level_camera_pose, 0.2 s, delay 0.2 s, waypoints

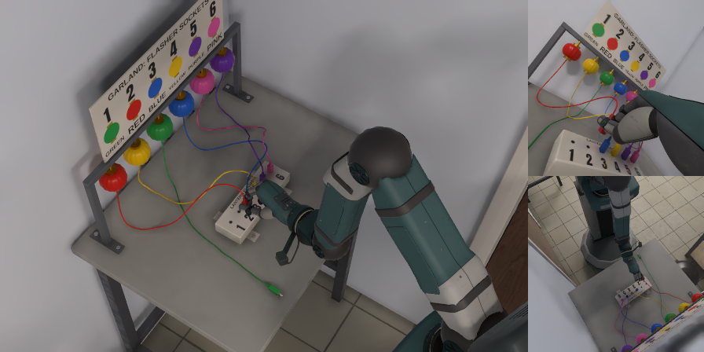R -13 1406 897, -47 79 40, -43 -60 67, 0, tips 42 49 117, 21 48 120, 6 34 76. Camera 1501, 1 82 57, 100 -1 0
R497852474453579540457440567000t500500500i500500500m500500500

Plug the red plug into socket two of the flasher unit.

R494858480443561555466422553000t484514495i500496499
